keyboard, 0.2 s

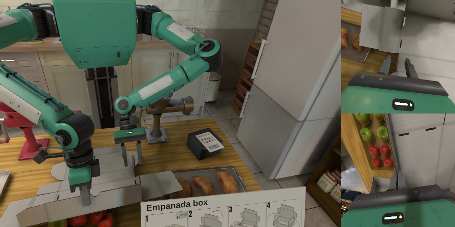R -194 550 356, 7 97 -25, -28 26 92, 2. L -97 610 554, 20 73 -65, -96 1 -28, 40. Base. Camera 717, 4 57 82, 100 -7 0

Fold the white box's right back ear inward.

R> d5 s4 x2 L> d5 s5 k1
